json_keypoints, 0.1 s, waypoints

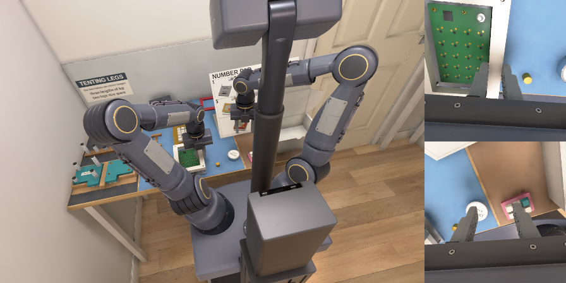R 310 -60 973, 0 0 -100, -27 -96 0, 50. L 283 139 908, 0 0 -100, 0 -100 0, 18. Base. Camera -325 138 1590, 70 -6 -71, -19 -98 -10
{"right": {"points": [309.7, -59.9, 1093.1, 319.7, -26.4, 973.1, 300.9, -93.8, 973.2]}, "left": {"points": [282.7, 138.4, 1027.8, 283.1, 119.5, 907.8, 283.3, 157.8, 907.9]}, "base": [0.0, 0.0, 0.000]}

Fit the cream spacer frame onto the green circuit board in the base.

{"right": {"points": [308.9, -59.6, 1093.2, 319.4, -26.0, 973.3, 300.6, -93.5, 973.2]}, "left": {"points": [281.4, 138.5, 1026.3, 281.2, 124.4, 906.2, 281.4, 153.7, 906.4]}, "base": [0.3, 0.2, -0.001]}
